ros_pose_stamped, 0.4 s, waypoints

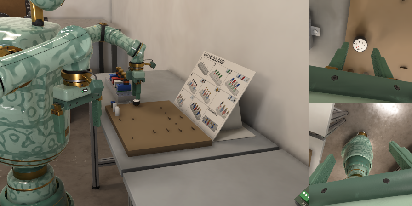R 311 -340 182, 0 0 -100, -50 -86 0, 110. L 377 329 54, 0 0 -100, 37 -93 0, 47. Base. Camera 531 -1057 520, -5 94 -34, 100 6 3
right_pose: {position: {x: 0.3107, y: -0.3405, z: 0.1820}, orientation: {x: -0.965, y: 0.261, z: -0.001, w: 0.001}}
right_gripper: {position: 0.1100}
left_pose: {position: {x: 0.3775, y: 0.3288, z: 0.0542}, orientation: {x: 0.982, y: 0.187, z: -0.001, w: 0.002}}
left_gripper: {position: 0.0472}
base: {forward: 0.0000, left: 0.0000, turn_left: 0.000}

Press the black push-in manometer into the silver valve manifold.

right_pose: {position: {x: 0.3109, y: -0.3405, z: 0.1819}, orientation: {x: -0.965, y: 0.261, z: -0.001, w: 0.001}}
left_pose: {position: {x: 0.3775, y: 0.3285, z: 0.0238}, orientation: {x: 0.982, y: 0.186, z: 0.000, w: 0.002}}
base: {forward: 0.0000, left: 0.0001, turn_left: 0.000}
